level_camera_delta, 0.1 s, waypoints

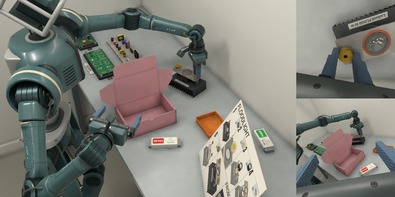R -144 874 1050, 31 12 94, 94 12 -32, 110. L 147 1159 1659, 0 100 -2, -23 2 97, 26. Base. Camera 1267, -4 61 79, 100 7 0

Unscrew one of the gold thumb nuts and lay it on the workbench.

L500500500500476500474 B500500500
